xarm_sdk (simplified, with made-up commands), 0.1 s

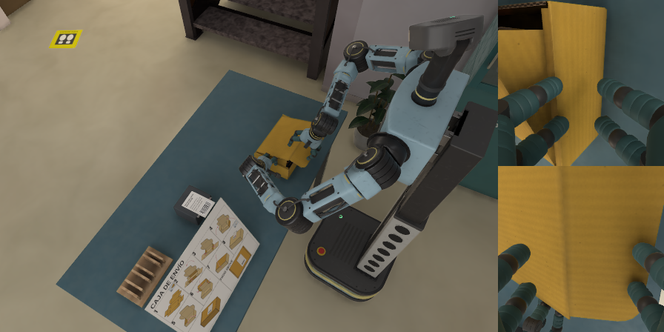R 379 30 929, 36 1 -93, -93 -3 -36, 80, tips 18 -48 131, 19 48 131, -19 49 131, -19 -48 131. L 465 143 861, 0 -61 -79, -1 79 -61, 26, tips 18 20 131, 19 -22 132, -19 -18 131, -19 20 131. Base. Camera 58 837 2121, 32 -43 -84, -83 -55 -4
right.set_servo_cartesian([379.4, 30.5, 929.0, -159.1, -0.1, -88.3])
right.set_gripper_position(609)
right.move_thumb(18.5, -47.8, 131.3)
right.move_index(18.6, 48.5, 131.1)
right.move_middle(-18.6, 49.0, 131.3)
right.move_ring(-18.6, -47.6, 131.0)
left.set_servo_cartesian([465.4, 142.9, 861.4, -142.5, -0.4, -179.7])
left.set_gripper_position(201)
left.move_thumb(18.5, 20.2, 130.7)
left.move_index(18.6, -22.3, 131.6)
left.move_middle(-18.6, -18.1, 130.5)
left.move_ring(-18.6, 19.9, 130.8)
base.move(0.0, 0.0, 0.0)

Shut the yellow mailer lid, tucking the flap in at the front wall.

right.set_servo_cartesian([361.1, 46.2, 917.1, -159.9, 0.0, -88.2])
right.set_gripper_position(612)
right.move_thumb(18.5, -48.0, 131.3)
right.move_index(18.6, 48.4, 131.3)
right.move_middle(-18.6, 48.6, 131.5)
right.move_ring(-18.6, -48.0, 131.0)
left.set_servo_cartesian([464.1, 143.6, 852.7, -143.9, -0.1, -180.3])
left.set_gripper_position(87)
left.move_thumb(18.5, 20.5, 130.8)
left.move_index(18.6, 10.7, 117.6)
left.move_middle(-18.6, -31.4, 133.4)
left.move_ring(-18.6, 20.0, 130.7)
